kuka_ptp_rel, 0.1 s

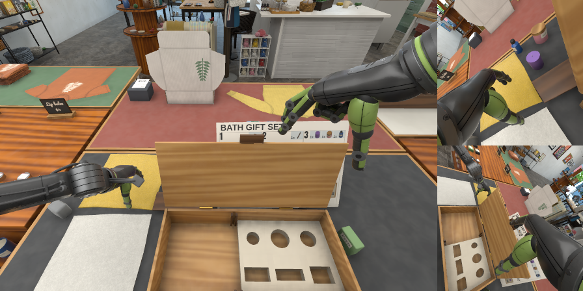R joints 95 56 -47 128 103 -93 31, 337 -155 430, 1 0 -100, 71 70 0, 96, tips 15 -12 123, 24 105 124, 6 106 125, -10 40 66, -22 39 59. L joints 77 64 -103 112 37 -51 71, 483 276 84, 0 0 -100, -100 1 0, 88, tips 15 5 125, 24 -98 126, 6 -99 126, -10 -40 66, -21 -39 60. Torso joints 466. Base. Head 0 43. Camera 105 1 640, 73 0 -68, 0 -100 0

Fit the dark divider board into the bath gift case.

L: PTP_REL {A1 -1.14, A2 -2.22, A3 0.40, A4 -0.04, A5 -1.56, A6 -1.54, A7 2.14}
L: GRIP(87.6)
